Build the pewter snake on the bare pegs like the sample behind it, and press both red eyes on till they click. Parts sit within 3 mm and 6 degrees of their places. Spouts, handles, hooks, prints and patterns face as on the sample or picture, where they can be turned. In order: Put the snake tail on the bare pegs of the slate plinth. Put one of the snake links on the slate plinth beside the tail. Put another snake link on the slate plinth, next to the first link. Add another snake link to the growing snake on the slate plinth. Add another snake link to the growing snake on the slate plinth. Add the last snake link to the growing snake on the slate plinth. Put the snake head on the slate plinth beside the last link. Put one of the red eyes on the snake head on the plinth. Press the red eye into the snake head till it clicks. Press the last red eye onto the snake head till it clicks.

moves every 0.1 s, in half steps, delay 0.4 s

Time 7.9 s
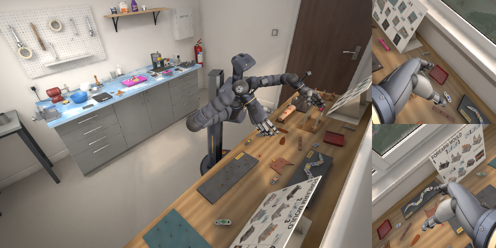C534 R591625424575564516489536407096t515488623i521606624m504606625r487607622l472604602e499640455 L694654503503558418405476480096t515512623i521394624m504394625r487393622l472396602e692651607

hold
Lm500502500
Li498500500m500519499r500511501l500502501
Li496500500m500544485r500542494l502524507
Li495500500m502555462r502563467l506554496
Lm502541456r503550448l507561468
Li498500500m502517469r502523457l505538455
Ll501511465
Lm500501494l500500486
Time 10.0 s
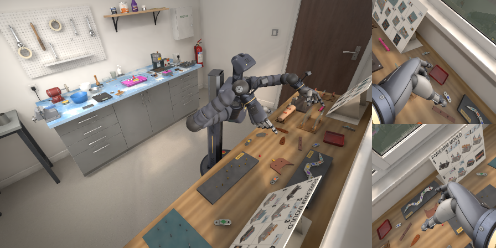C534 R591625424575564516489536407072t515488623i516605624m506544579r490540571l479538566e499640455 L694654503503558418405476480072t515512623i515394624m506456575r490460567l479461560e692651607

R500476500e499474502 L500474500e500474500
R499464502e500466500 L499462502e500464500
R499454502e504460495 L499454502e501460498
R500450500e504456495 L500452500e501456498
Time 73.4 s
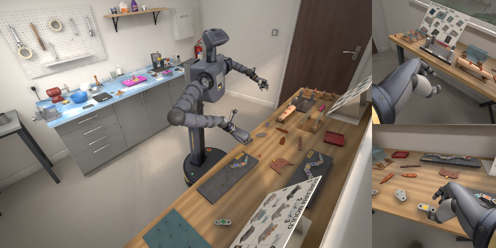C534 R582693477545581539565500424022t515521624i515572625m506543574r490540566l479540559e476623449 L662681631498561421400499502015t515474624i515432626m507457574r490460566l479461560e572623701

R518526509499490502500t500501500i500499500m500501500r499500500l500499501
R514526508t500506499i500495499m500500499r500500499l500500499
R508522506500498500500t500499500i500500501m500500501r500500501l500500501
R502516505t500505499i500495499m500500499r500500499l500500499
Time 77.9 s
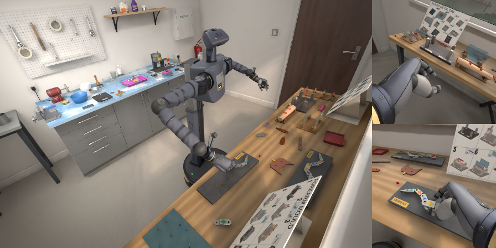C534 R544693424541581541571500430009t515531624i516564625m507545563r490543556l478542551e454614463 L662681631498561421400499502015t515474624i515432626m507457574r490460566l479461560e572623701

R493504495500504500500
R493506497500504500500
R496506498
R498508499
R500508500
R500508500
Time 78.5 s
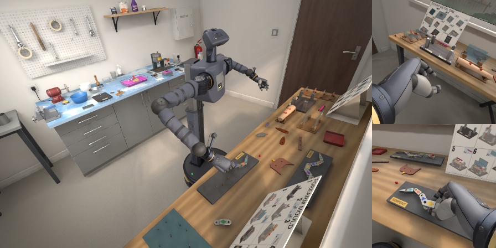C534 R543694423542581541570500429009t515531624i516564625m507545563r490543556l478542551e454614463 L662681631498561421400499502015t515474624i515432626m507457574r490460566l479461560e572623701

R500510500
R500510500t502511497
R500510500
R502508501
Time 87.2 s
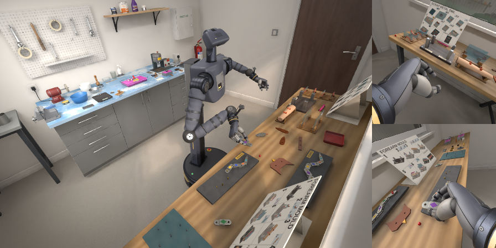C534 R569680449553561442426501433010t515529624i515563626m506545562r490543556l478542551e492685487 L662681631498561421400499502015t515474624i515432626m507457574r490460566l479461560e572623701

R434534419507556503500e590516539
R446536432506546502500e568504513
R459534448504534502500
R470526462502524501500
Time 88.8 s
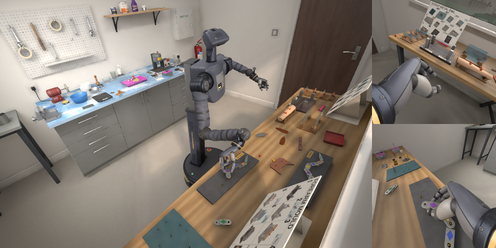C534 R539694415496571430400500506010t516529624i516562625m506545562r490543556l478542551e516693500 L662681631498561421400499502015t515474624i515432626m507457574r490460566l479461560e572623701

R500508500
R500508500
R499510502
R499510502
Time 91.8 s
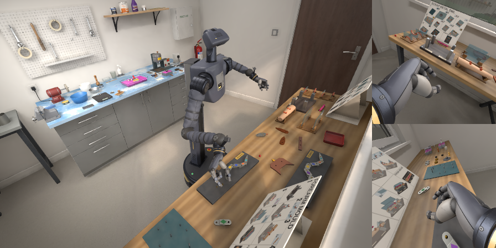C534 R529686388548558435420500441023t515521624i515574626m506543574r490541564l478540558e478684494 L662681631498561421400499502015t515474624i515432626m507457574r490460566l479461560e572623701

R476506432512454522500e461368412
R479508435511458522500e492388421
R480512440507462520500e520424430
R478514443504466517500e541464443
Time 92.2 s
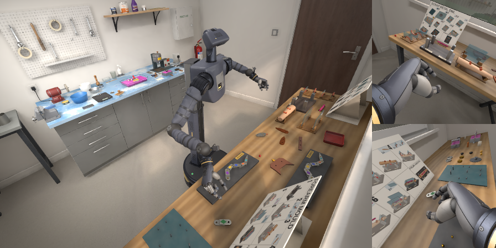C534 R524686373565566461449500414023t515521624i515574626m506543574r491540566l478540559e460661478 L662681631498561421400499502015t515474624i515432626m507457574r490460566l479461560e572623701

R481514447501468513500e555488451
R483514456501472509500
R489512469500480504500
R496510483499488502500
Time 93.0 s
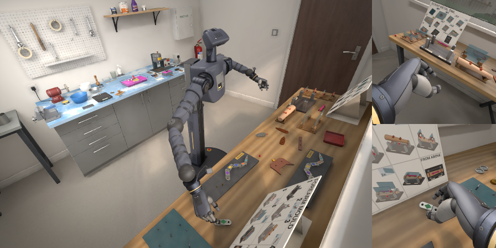C534 R517692352559580498496501400023t515521624i515574626m506543574r491540566l478540559e475645455 L662681631498561421400499502015t515474624i515432626m507457574r490460566l479461560e572623701

hold
R507508499t500503499i500496499
R514516497500502500500t501507499i501491499m500500498r500501498l501500499
R518524499498504499500t500502500i500497500m500501500r499500500l501500500
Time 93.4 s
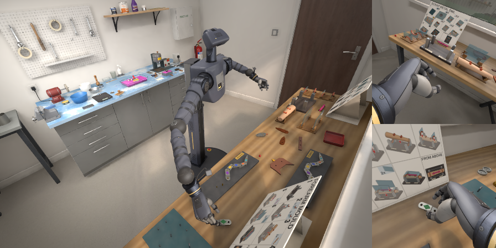C534 R517693352559581499498500400023t515521624i515574626m506543574r491540566l478540559e476645455 L662681631498561421400499502015t515474624i515432626m507457574r490460566l479461560e572623701

R518528499497506501500t500506499i501494499m500500499r500500499l500500499
R513526499t499497501i499503501m500500501r500500501l500499501
R509520499500502500500i499503500
R504516500
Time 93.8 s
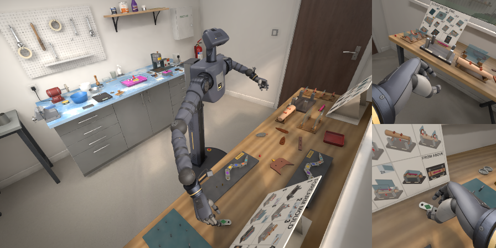C534 R519695351559581498497500400016t516525624i516568625m506543573r490540565l479540559e478647455 L662681631498561421400499502015t515474624i515432626m507457574r490460566l479461560e572623701

R503510499t500504500i500495500
R502508501t500506500i500495500
Rt500506500i500495500
R500502500t500505500i500494500
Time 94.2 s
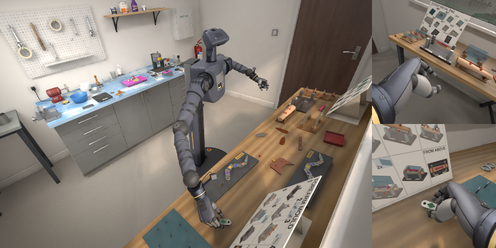C534 R521700351559581496494499400019t515523624i515570625m506543574r490540566l479539560e480649455 L662681631498561421400499502015t515474624i515432626m507457574r490460566l479461560e572623701

Rt500500499
Rt500501499i500498499
Rt501507498i501494498m500500499r500500499l500501499
Rt501514497i501490497m500500497r500500497l501500497
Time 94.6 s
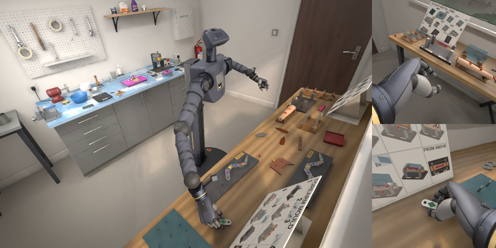C534 R522702351559581496494499400012t515528625i515565625m506543574r490540566l479539560e481650455 L662681631498561421400499502015t515474624i515432626m507457574r490460566l479461560e572623701

Rt501516496i502487496l501500497
R500498500m500500497r500500497l501500497
R501486503i502486496m500500497r500500497l501500497
R501472507500496500500m500500497r500500497
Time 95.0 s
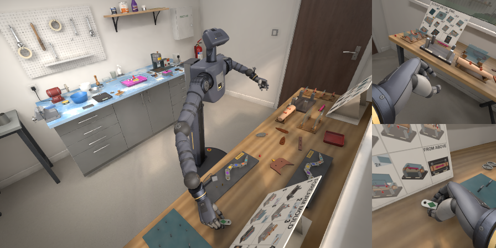C534 R522702351559581496494499400010t515528624i515563625m506544574r490540566l479539559e481650455 L662681631498561421400499502015t515474624i515432626m507457574r490460566l479461560e572623701

R504458521500486496500t502514496m500500497r500500497l500500498
R509450541499476491500
R513454557502468484500m500500497r500501497l500500498
R515464569504462476500
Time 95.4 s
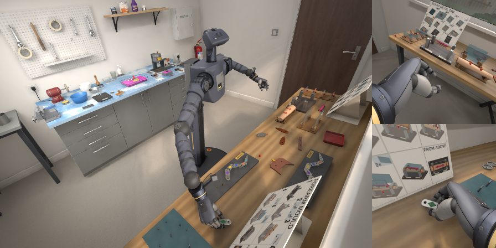C534 R522700352558581496494499400009t514530624i515563625m507544570r491540561l480539555e479649455 L663681631498561421400499502015t515474624i515432626m507457574r490460566l479461560e572623701

R519474575504458474500m500500497l500501498
R522482578505454478500m500500497r499501499e494516515
R524490583501454492500
R525496586497454507500
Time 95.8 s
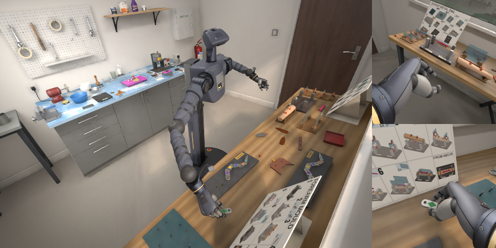C534 R524691362565575509514500401009t514530624i515563626m507544566r491540558l479539553e472649460 L662681631498561421400499502015t515474624i515432626m507457574r490460566l479461560e572623701

R526502584491456518500m500501499r500501499l500501499
R525508580487458521500
R523516570489464517500
R518518557492472510500
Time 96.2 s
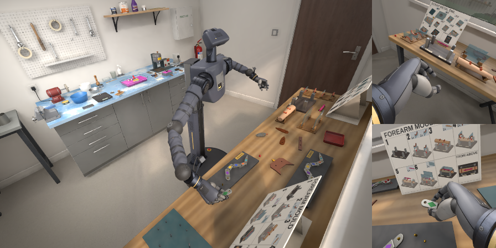C534 R529687380565569532546499411009t514530624i515563626m507544563r490541557l479540552e468652463 L662681631498561421400499502015t515474624i515432626m507457574r490460566l479461560e572623701

R512518540496480505500e492502508
R507514525497488501500e496500505
R505508513500494500500
R501504507
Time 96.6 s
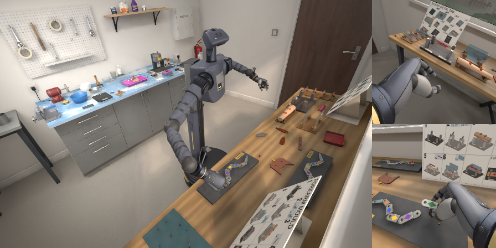C534 R533690397544580542569500428009t514530624i515563626m507545562r490542556l478541551e464652467 L662681631498561421400499502015t515474624i515432626m507457574r490460566l479461560e572623701

R499500502500498500500
hold
hold
Rt503514496r500501499l500501500
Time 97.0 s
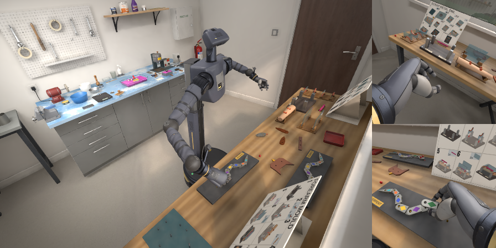C534 R535693402539581544575500434009t514530624i515563626m507545562r490542556l478541551e464652468 L662681631498561421400499502015t515474624i515432626m507457574r490460566l479461560e572623701

hold
hold
R500502500500502500500
R501506503500504500500
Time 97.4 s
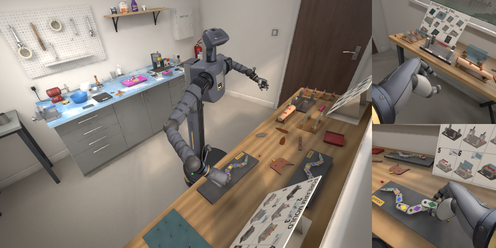C534 R534693403539581544576499434009t514530624i515563626m507545562r490542556l478541551e464652468 L662681631498561421400499502015t515474624i515432626m507457574r490460566l479461560e572623701

R501508503
R500506500
R500508500
R500510500
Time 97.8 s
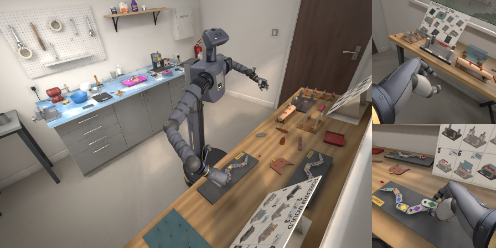C534 R535694403539581544575500434010t516530624i515563626m507545562r490543556l478542551e464653468 L662681631498561421400499502015t515474624i515432626m507457574r490460566l479461560e572623701

R500510500
R500510500
R499510502
R501510503
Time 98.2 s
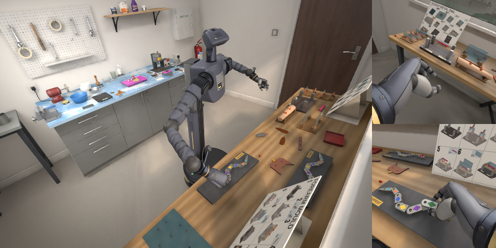C534 R535695403540581543574500433010t516530624i515563626m507545562r490543556l478542551e464654468 L662681631498561421400499502015t515474624i515432626m507457574r490460566l479461560e572623701

R502508501
R502506501
R502502501
hold
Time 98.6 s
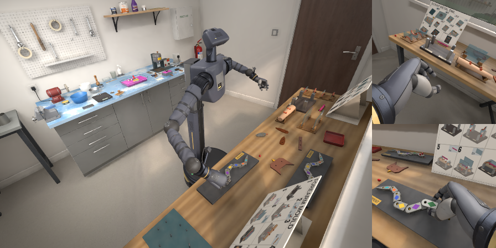C534 R534697403540581543574499433009t516530624i515563625m507545562r490543556l478542551e465654469 L662681631498561421400499502015t515474624i515432626m507457574r490460566l479461560e572623701

hold
Rt501507498i501493498
Rt500501500i500500501
R502498501t500499500i500502500
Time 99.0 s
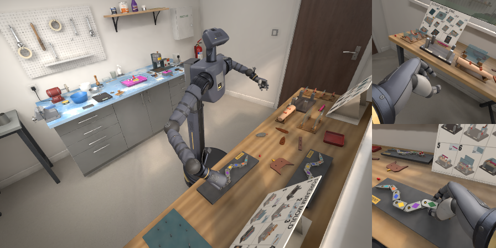C534 R534699403540581543574499433010t515530624i515563625m507545562r490543556l478542551e465655469 L662681631498561421400499502015t515474624i515432626m507457574r490460566l479461560e572623701

R502496501t500498500i500503500
R500488500t501497500i500504499
R503476499500502500500t501495500i500506500m500500502r500499502l500499501
R513460495501504498500t500496500m500498507r500498506l501497503
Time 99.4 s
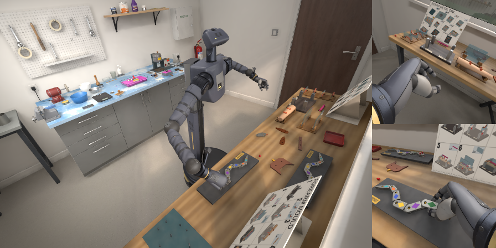C534 R535698403540581543574499433012t515528624i515564626m507545562r490543556l478542551e465655469 L662681631498561421400499502015t515474624i515432626m507457574r490460566l479461560e572623701

R526448489503508497500t500498500m500498508r500499504l500499504
R539434484508512492500m499499507r500497504l500499503
R549426481508514490500m499501505r500499505l501499505e507476477
R553424481508516492500m500500502e506468474
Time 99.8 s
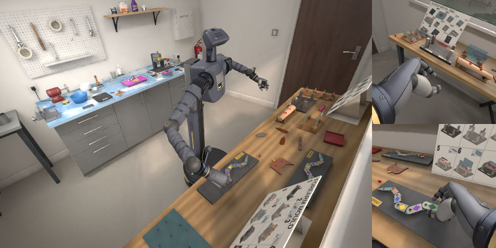C534 R536693402541580543573499432019t515523624i515570626m507544565r490542558l478541552e464653468 L662681631498561421400499502015t515474624i515432626m507457574r490460566l479461560e572623701

R553424481504516495500m500500502r500501503l501500504e506464474
R555422482499516502500m500500502r500500502
R554424484495516507500
R546434484495514507500
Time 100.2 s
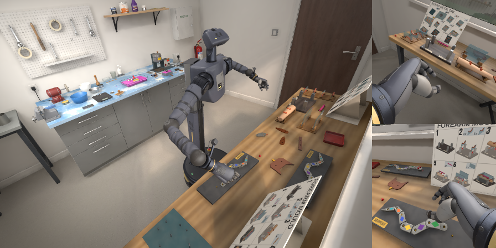C534 R546678398549576543566500425020t515523624i515571626m506543572r490540564l479539558e465648463 L662681631498561421400499502015t515474624i515432626m507457574r490460566l479461560e572623701

R536450487496510505500
R525466491497506501500
R516476494500504500500
R508488497
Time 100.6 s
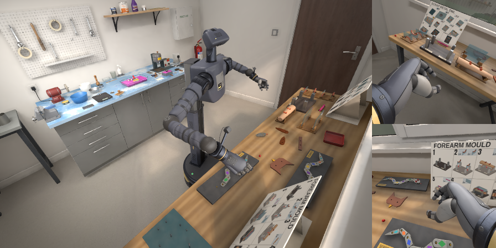C534 R558661394552578536557500418020t515523624i515571626m506543574r490540566l479539560e467637457 L663681631498561421400499502015t515474624i515432626m507457574r490460566l479461560e572623701

R503494499
hold
hold
hold
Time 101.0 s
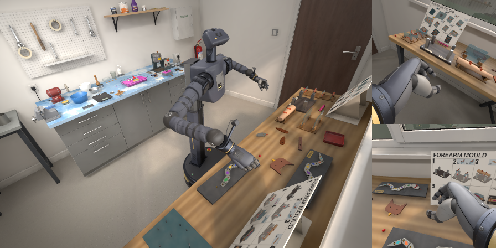C534 R562656393552579533554500416020t515523624i515571626m506543574r490540566l479539560e469631454 L662681631498561421400499502015t515474624i515432626m507457574r490460566l479461560e572623701

B498500503
B492500512
B484500524
R498496504 L496498505 B477499537
R498496506 B470499549
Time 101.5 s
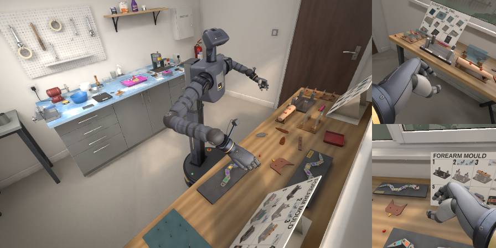C534 R562656393552579533554500416020t515523624i515571626m506543574r490540566l479539560e469631454 L662681631498561421400499502015t515474624i515432626m507457574r490460566l479461560e572623701

L496500505 B463498557
R499500502 L497500503 B458498564
B454497570
R498498499 B452497574
